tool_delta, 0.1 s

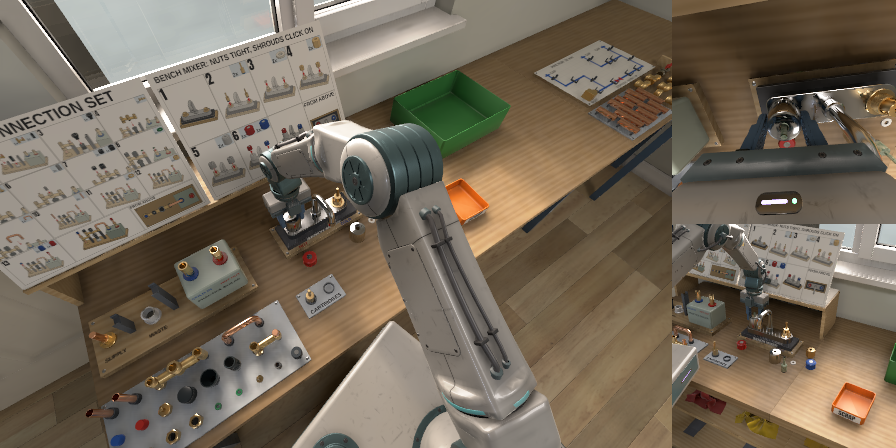R -122 709 460, -1 100 0, 86 1 52, 46. Base. Head 41 58. Camera 797, 0 85 53, 100 0 0

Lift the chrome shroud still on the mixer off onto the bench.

R500500473500500512490 B500500500 E500500
